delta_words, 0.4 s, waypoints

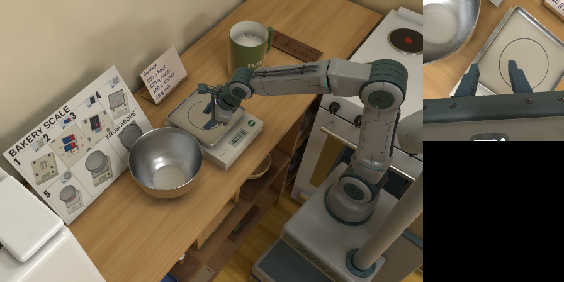R -13 1015 805, -44 88 16, -3 -19 98, 44. Camera 1182, 0 82 58, 100 0 0

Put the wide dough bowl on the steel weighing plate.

R left 65 up 30 near 10 tipnear 13 cw 15 tipleft 5
